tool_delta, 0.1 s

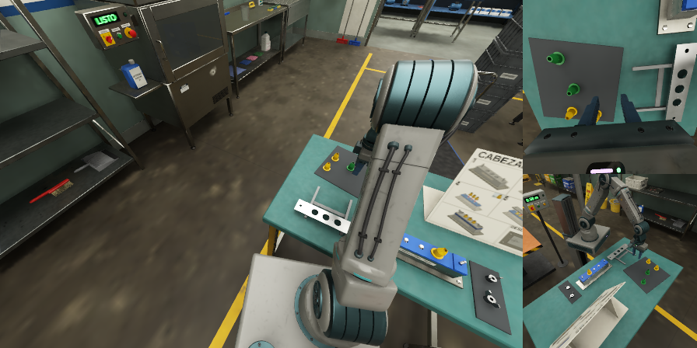R 379 562 483, 0 100 0, -49 0 -87, 39. Base. Camera 689, 0 78 63, 100 0 0

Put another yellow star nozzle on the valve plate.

R452473507500500500503 B500500500
